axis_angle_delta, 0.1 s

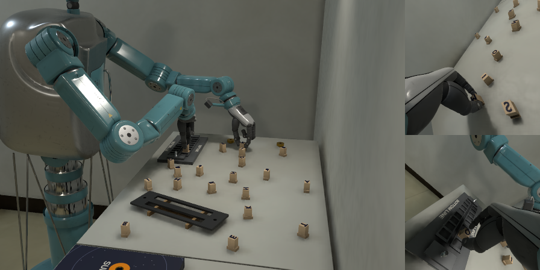R 425 26 52, 0 4 -100, 26 97 4, 15, tips 15 27 124, 16 69 126, 6 45 64. L 627 78 29, -1 0 -100, -79 61 1, 6, tips 15 -31 125, 15 -61 126, 6 -43 75. Base. Camera 460 -1396 564, 1 95 -32, 100 -2 0

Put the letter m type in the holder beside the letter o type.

right position: 0.4 -2.8 1.7; rotation: 0.00 0.00 -1.00 5.0; gripper: 1.9; thumb: 0.0 -0.3 0.0; index: -0.1 0.1 0.0; middle: 0.0 -0.1 0.9
left position: 0.0 0.0 0.4; gripper: 0.0; thumb: 0.1 -1.3 -0.4; index: 0.2 1.1 -0.4; middle: 0.0 0.0 -0.2
base: 0.0 0.0 0.0
